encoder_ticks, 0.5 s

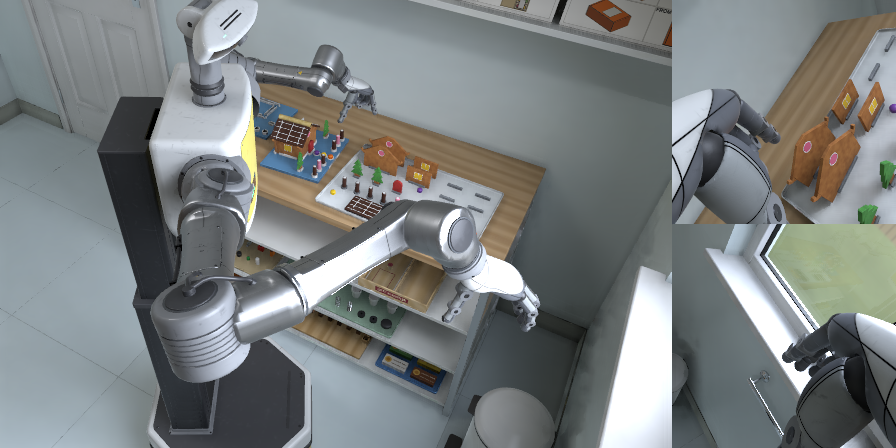R joints 78 108 -66 127 86 -61 46, 543 -443 496, 0 0 -100, 100 0 0, 104, tips 9 -10 133, 25 112 135, 7 113 135, -11 113 131. L joints -25 63 13 136 33 -76 57, 410 536 232, 0 0 -100, -89 -46 0, 72, tips 9 10 133, 17 -111 135, 7 -47 80, -11 -43 71. Torso joints 842. Base. Camera 251 -1039 1265, 5 72 -69, 100 -3 4
2938,3272,1299,3498,3024,1352,2568,104,9,-10,133,25,112,135,7,113,135,-11,113,131,1761,2761,2190,3591,2429,1184,2695,72,9,10,133,17,-111,135,7,-47,80,-11,-43,71,842,0,0,2048

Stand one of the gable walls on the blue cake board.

2938,3272,1299,3499,3024,1352,2568,104,9,-10,133,25,112,135,7,113,135,-11,113,131,1920,2702,2029,3497,2273,1063,2864,45,12,-10,134,16,-93,135,6,-47,81,-11,-43,72,842,0,0,2048
